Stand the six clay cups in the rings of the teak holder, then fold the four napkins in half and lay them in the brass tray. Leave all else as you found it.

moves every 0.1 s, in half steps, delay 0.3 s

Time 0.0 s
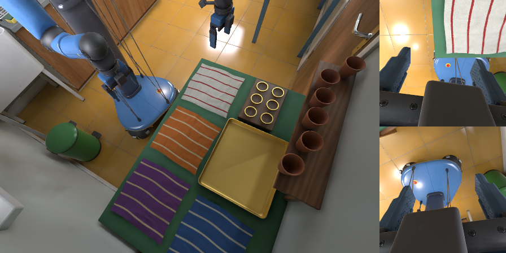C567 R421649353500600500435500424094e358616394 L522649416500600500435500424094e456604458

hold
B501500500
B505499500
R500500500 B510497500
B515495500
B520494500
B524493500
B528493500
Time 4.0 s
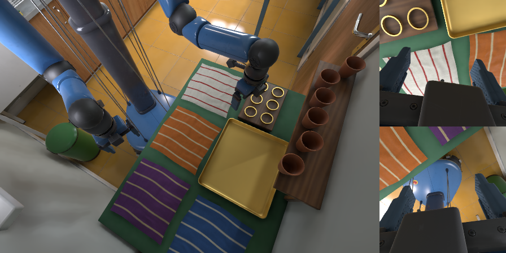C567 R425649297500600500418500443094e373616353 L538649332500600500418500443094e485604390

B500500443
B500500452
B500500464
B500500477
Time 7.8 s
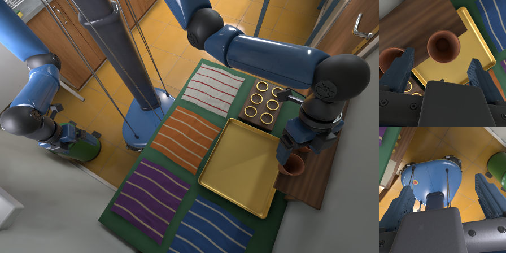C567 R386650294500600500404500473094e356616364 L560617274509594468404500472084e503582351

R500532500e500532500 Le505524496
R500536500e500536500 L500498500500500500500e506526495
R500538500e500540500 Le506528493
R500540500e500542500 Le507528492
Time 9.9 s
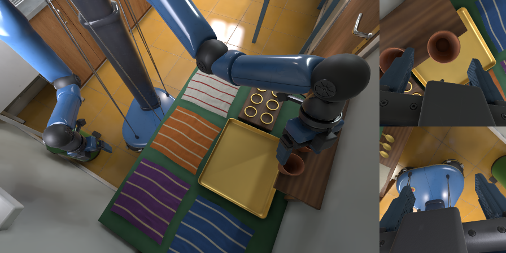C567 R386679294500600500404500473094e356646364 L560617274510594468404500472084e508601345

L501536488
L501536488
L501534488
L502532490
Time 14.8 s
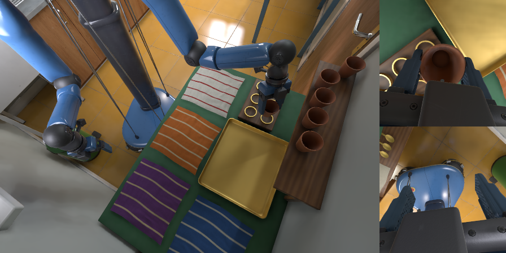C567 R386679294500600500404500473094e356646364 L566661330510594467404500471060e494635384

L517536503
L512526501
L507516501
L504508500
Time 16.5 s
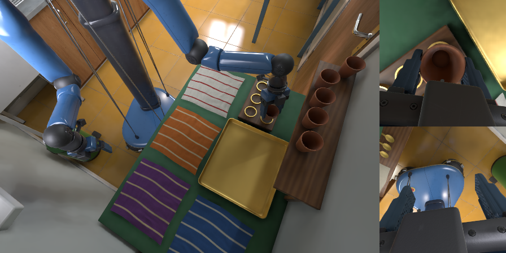C567 R386679294500600500404500473094e356646364 L573678334510594467404500472060e496635386

L500510500
L500510500
L500510500
L500510500
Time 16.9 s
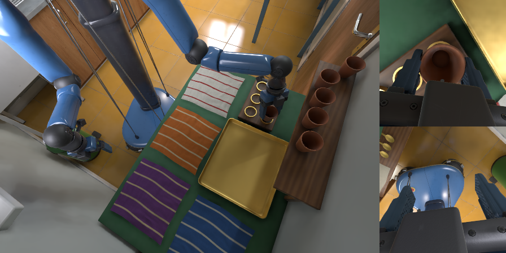C567 R386679294500600500404500473094e356646364 L573681334510594467404500472060e495635386

hold
hold
hold
L500500500498500501519
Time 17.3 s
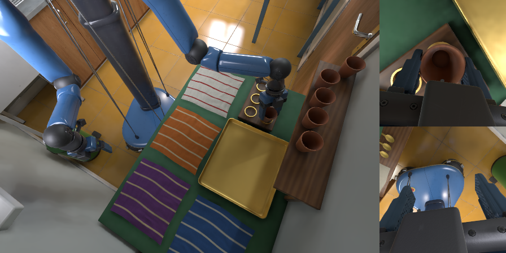C567 R386679294500600500404500473094e356646364 L573683334510594467404500472060e495635386

hold
hold
hold
hold
hold
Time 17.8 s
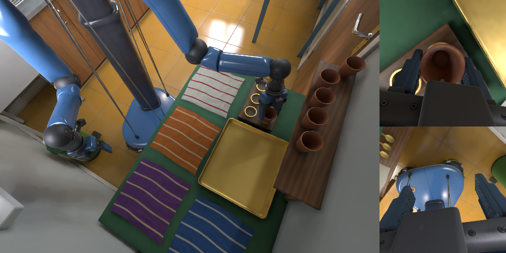C567 R386679294500600500404500473094e356646364 L573684334509594467404500472068e495635386

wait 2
L498488505
L497476508
L495464513
L494454516
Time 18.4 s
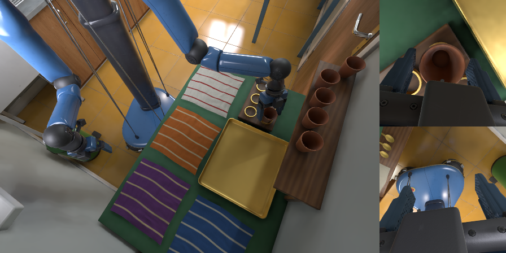C567 R386679294500600500404500473094e356646364 L573684334509594467404500472079e495635386

L494448510
L488444499
L483436484
L479426470
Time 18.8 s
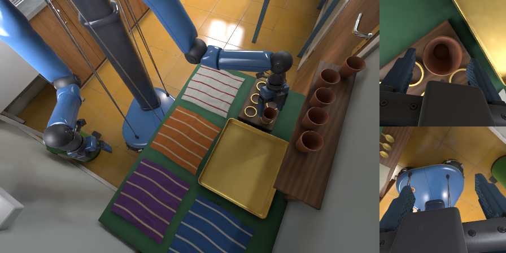C567 R386679294500600500404500473094e356646364 L572676337509594467404500472079e495636387

L478420462
L476418458
L479418455
L483418450
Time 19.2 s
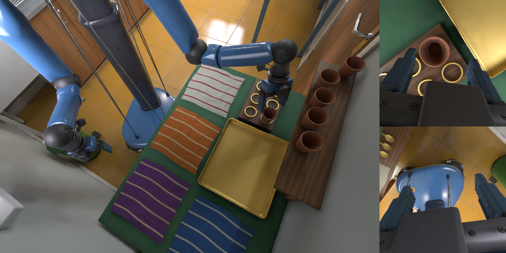C567 R386679294500600500404500473094e356646364 L569662333510594467404500472079e496635385

L489422443
L494438450500500500500
L498470472
L498492492
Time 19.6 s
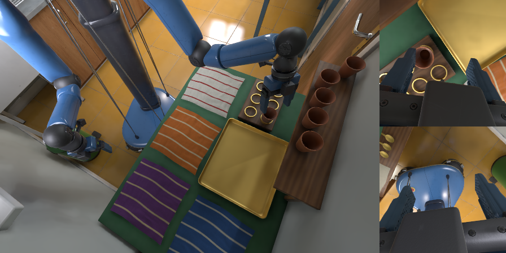C567 R386679294500600500404500473094e356646364 L565644323510594467404500472079e500630378

hold
hold
L501500502
hold
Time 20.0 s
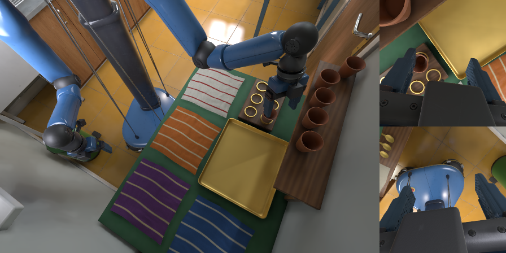C567 R386679294500600500404500473094e356646364 L564636316510594467404500472079e503626372

L500496496
L504486489495498498500
L506472480489498496500
L507456468485498496500
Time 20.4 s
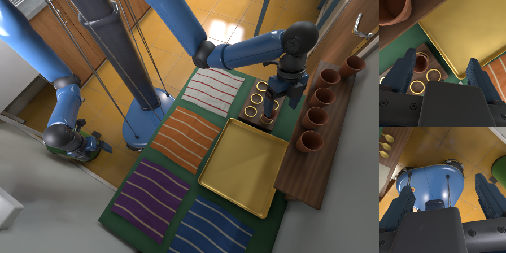C567 R386679294500600500404500473094e356646364 L564635317510594467404500472079e503626372

L513448452485496496500
L519446442487496495500
L526458439
L535476439503502501500
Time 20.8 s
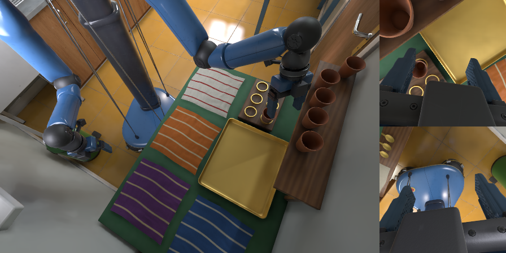C567 R386679294500600500404500473094e356646364 L565630312512591461404500471079e505624371

L538490445511504504500
L535498452512504503500
L527506463512502501500
L516514473508500503500
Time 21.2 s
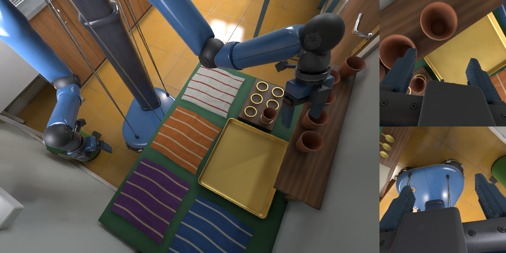C567 R386679294500600500404500473094e356646364 L571621299514589457405500470079e511615363

L511522481505500502500
L506528488
L504532489502500499500
L502534490503500501500
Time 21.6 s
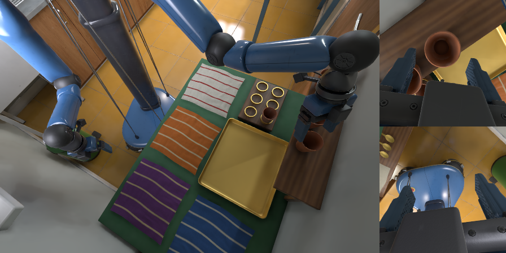C567 R386679294500600500404500473094e356646364 L577622290510593464404500471079e515604356

L503528492503500501500
L501520493502500499500
L500512496
hold
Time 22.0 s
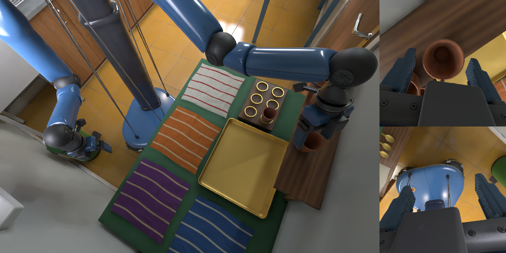C567 R386679294500600500404500473094e356646364 L578629287510594466404500472079e515603355

hold
hold
hold
L500500500500500500495
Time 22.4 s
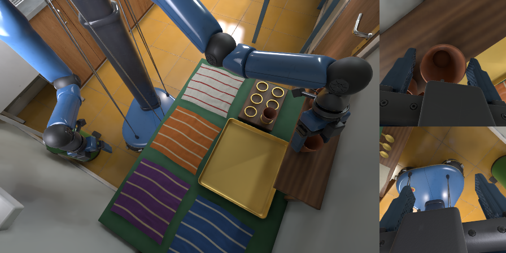C567 R386679294500600500404500473094e356646364 L578632286510594467404500472079e515603354

hold
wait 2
L498498501500500500495
hold
L500500500500500500495
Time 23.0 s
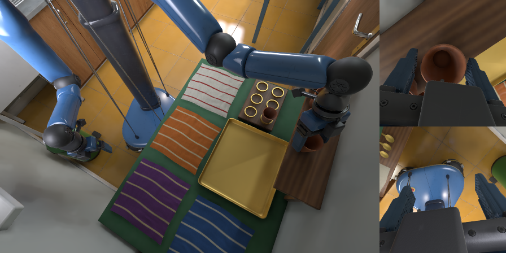C567 R386679294500600500404500473094e356646364 L578632286510594467404500472074e515603354

hold
L500498500500500500495
hold
L500498500500500500495
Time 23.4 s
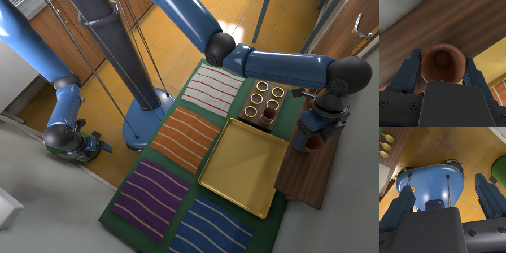C567 R386679294500600500404500473094e356646364 L578632286510594467404500472064e515603354

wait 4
L499490503
L495478504
L488472512497500499500
L479474521496500500500
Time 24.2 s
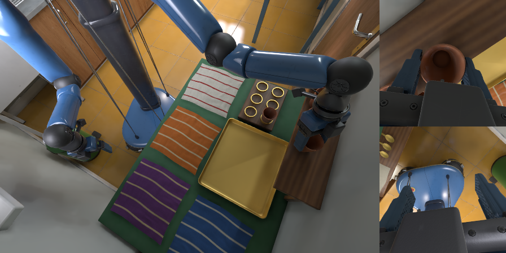C567 R386679294500600500404500473094e356646364 L578632286510594467404500472061e515603354

L467486538493500499500
L457498554489500496500
L452508567488500497500
L454514577488502497500
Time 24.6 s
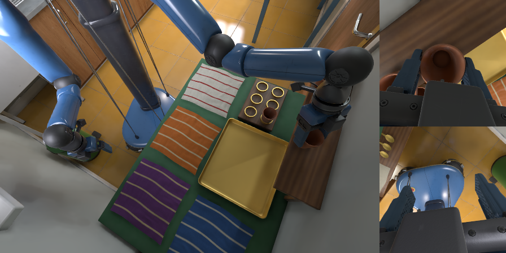C567 R386679294500600500404500473094e356646364 L576627289510593466404500472061e514606356

L472524582
L492534586498500501500
L512542583501500502500
L529548579505500502500
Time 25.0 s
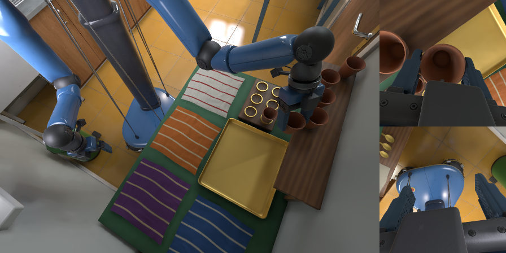C567 R386679294500600500404500473094e356646364 L566628303513589457404501472061e506621367

L534548577508500503500
L534548577508500503500
L534546577507500501500
L534546577507500501500
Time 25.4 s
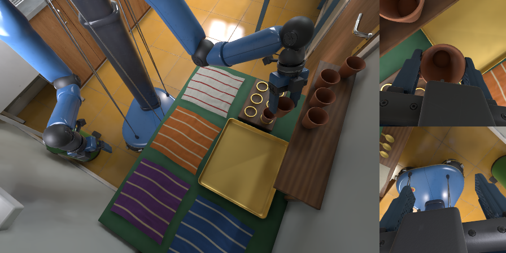C567 R386679294500600500404500473094e356646364 L568637321512590458404500472061e503629378

L531544574507498501500
L531544570507498501500
L526544556507500501500
L520542542
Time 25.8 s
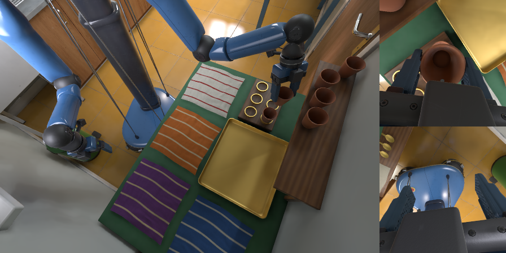C567 R386679294500600500404500473094e356646364 L575648338510592462404500472061e503630385

L512544525503500501500
L508546512
L504550505
L503550501
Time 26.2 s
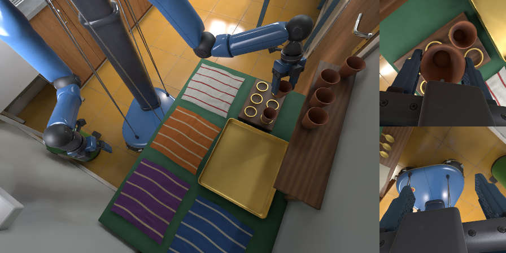C567 R386679294500600500404500473094e356646364 L581658350509594467404500472061e504631390

L504546498
L504538498
L502528499
L500518500
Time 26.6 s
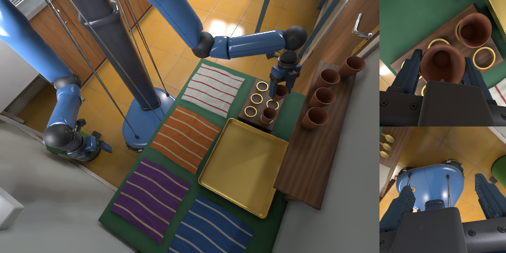C567 R386679294500600500404500473094e356646364 L582669352509594467404499472061e502632391

L500508500
hold
hold
hold
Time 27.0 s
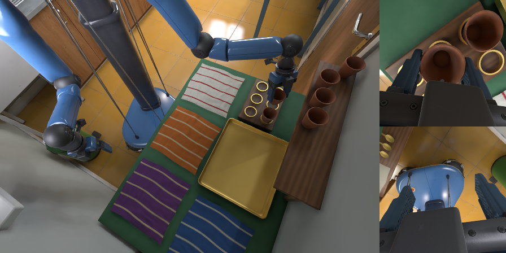C567 R386679294500600500404500473094e356646364 L583676351509594467404500472061e501633392

hold
L500502500
L500506500
L498510501
L498510501
L500510500
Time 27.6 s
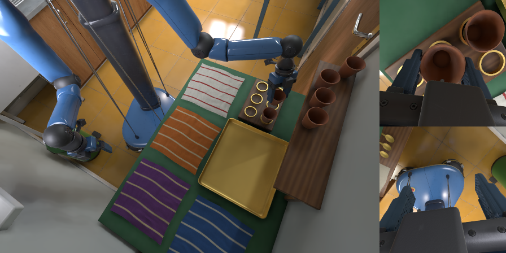C567 R386679294500600500404500473094e356646364 L583676351509594467404500472061e501633392

L500510500
L500510500
L498510501
L498510501
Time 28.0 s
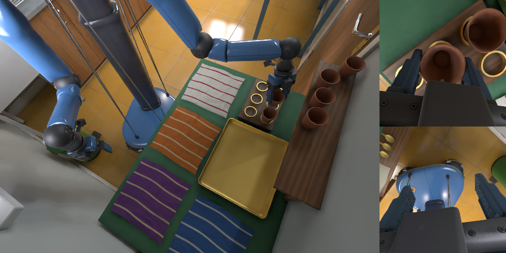C567 R386679294500600500404500473094e356646364 L583679351509594467404500472061e501633392

L500510500
L500510500
L500510500502500499500
L500506500
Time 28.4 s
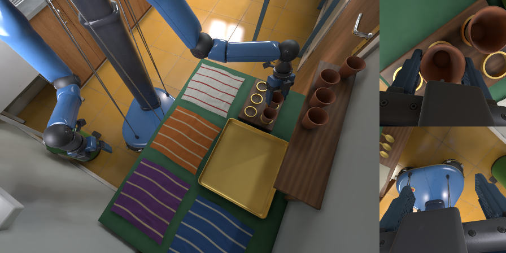C567 R386679294500600500404500473094e356646364 L583681351509594467404500472061e501633392

hold
hold
L500498500500500500518
hold
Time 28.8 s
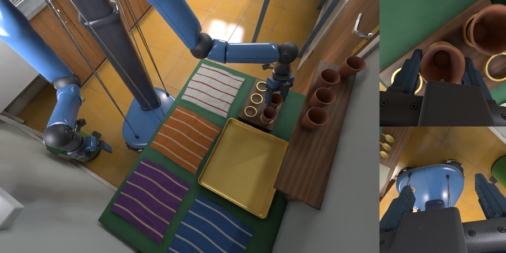C567 R386679294500600500404500473094e356646364 L583683351510594468404500472061e500633392

hold
hold
hold
hold
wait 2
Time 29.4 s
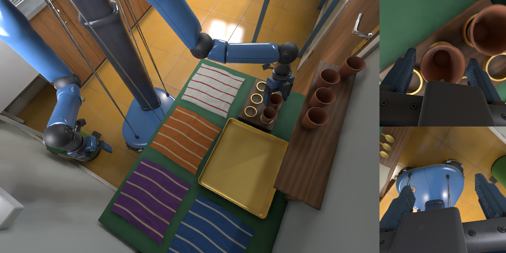C567 R386679294500600500404500473094e356646364 L583683351510594468404500472079e501633392

L497490504
L497480508
L497466512
L495456513
L494450510497500499500
L489448501496498500500
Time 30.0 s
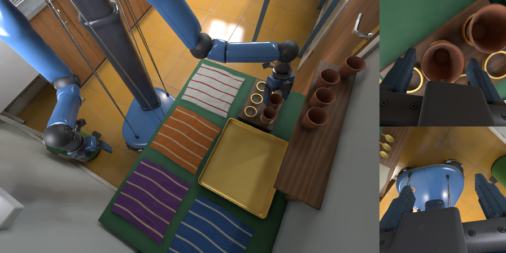C567 R386679294500600500404500473094e356646364 L583681352510594468404500472079e500634392

L486440484493498499500
L483430468490498498500
L479422459489498496500
L480420457489496496500
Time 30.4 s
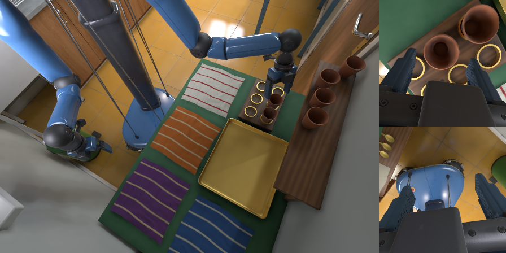C567 R386679294500600500404500473094e356646364 L581670354510594466404500471079e500634393

L483420450488496497500
L487420449488496497500
L490422447490498498500
L493426443492498497500
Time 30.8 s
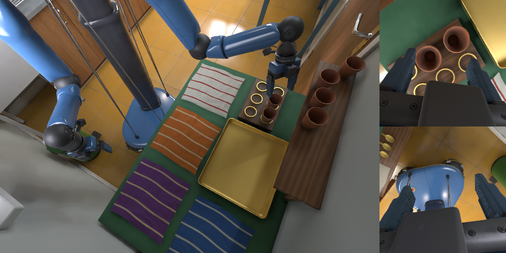C567 R386679294500600500404500473094e356646364 L577654346514590460405501469079e499634391

L498426439492496497500
L500428440493496499500
L507434439
L514444440500500500500
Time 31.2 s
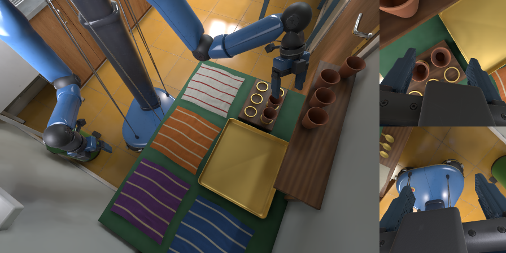C567 R386679294500600500404500473094e356646364 L575637334517587453406500467079e503631385

L527464445508504503500
L537482452515506504500
L539494462518508505500
L535502470516508506500
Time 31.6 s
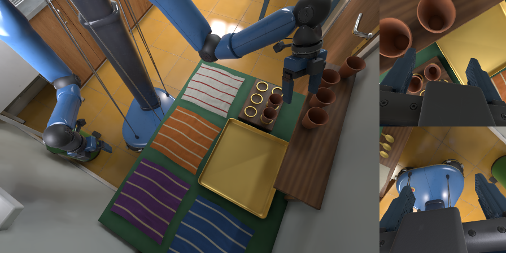C567 R386679294500600500404500473094e356646364 L576622320518585451406500465079e510623377

L525512477511506504500
L515522484507502501500
L507526488504500500500
L506528488504500500500
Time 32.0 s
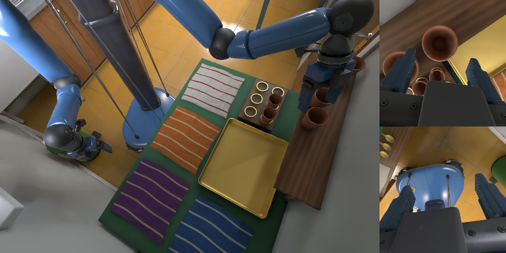C567 R386679294500600500404500473094e356646364 L584620311512591461405500470079e519610368

L504530489
L502530490
L503526492503500501500
L502516495
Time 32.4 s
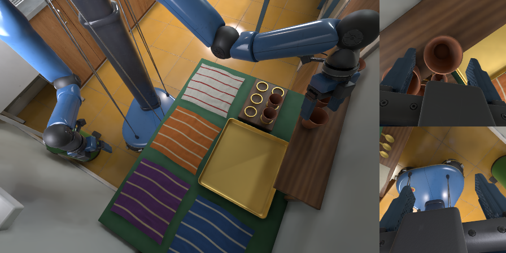C567 R386679294500600500404500473094e356646364 L587626308510593466404500471079e519607365

L499506498
L498502501
hold
hold
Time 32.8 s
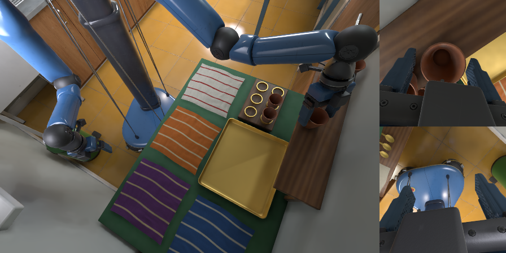C567 R386679294500600500404500473094e356646364 L587632306510594467404500471079e519607365

L500500500500500500495
hold
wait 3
L500498500500500500495
hold
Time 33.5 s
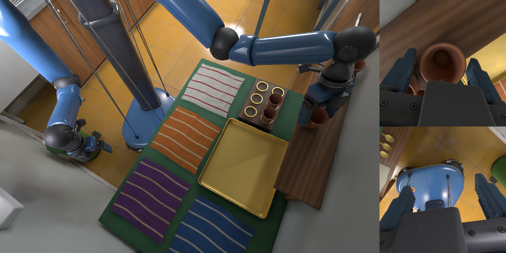C567 R386679294500600500404500473094e356646364 L587632306510594467404500471079e519607365

L500500500500500500495
hold
L501500502500500500495
hold
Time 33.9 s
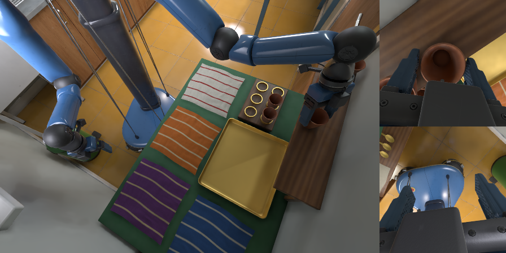C567 R386679294500600500404500473094e356646364 L587632306510594467404500471064e519607365

L500498500500500500495
hold
hold
hold
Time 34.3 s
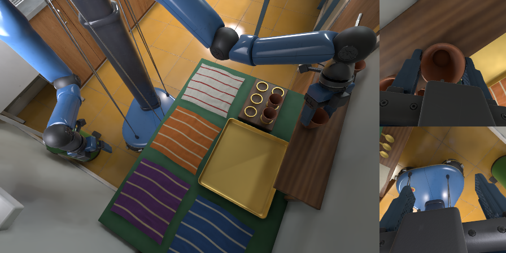C567 R386679294500600500404500473094e356646364 L587632306510594467404500471061e519607365

hold
hold
hold
L499498503
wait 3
L498488501
L495476503
L490468507497500499500
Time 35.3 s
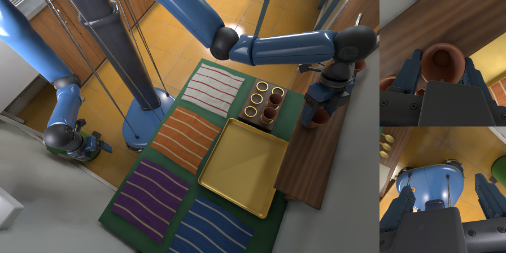C567 R386679294500600500404500473094e356646364 L587632306510594467404500472061e519607365

L482466513495500498500
L465478525490498498500
L447494538485498496500
L441506552482498495500
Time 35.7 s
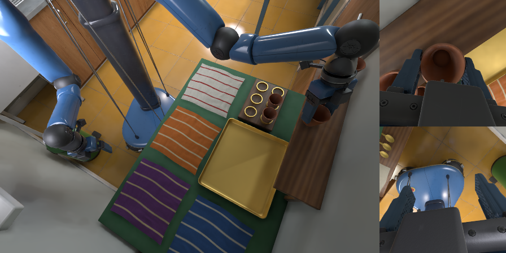C567 R386679294500600500404500473094e356646364 L586628307510594466404500471061e519607365

L444516564485498496500
L470528576490498498500
L499540582498500501500
L521548581504500503500
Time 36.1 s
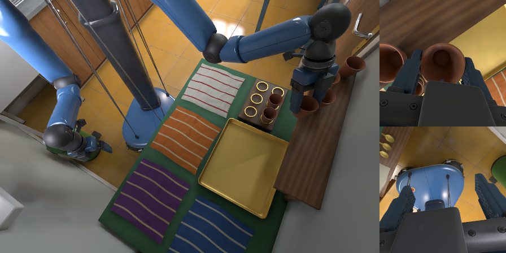C567 R386679294500600500404500473094e356646364 L576625315514589457405501470061e511619372

L531550580508502503500
L535550579510502502500
L535548579510500502500
L533546579508500503500
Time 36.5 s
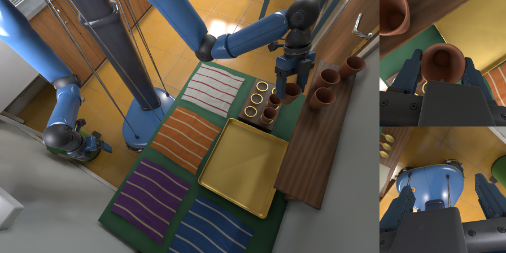C567 R386679294500600500404500473094e356646364 L574633332515588454405500469061e506628383

L533546579508502503500
L534546577510502502500
L533544571509500500500
L528544560507500501500
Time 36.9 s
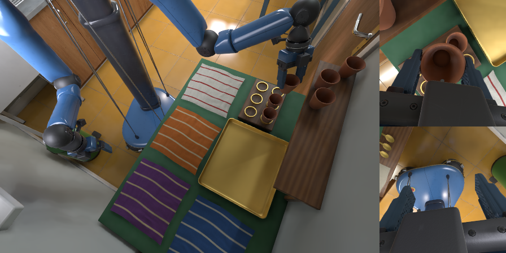C567 R386679294500600500404500473094e356646364 L582644349512591460405500470061e507629391

L520544546
L514544529503500501500
L509548515
L506550504502500499500
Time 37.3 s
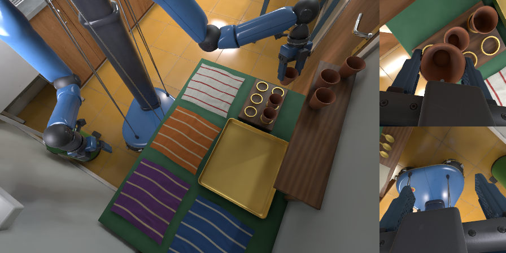C567 R386679294500600500404500473094e356646364 L589655365510593465404500471061e509628396

L503550501
L502546499
L502540499
L502530499
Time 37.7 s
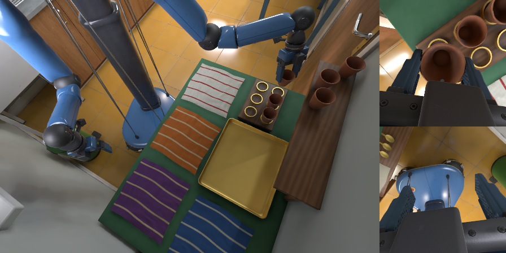C567 R386679294500600500404500473094e356646364 L591665369510594467404500472061e509629398

L502520499
hold
hold
hold
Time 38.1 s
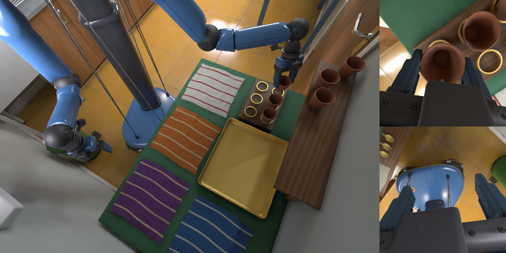C567 R386679294500600500404500473094e356646364 L592675369510594467404500472061e507630398

L498502501
L500506500
L500510500
L500510500
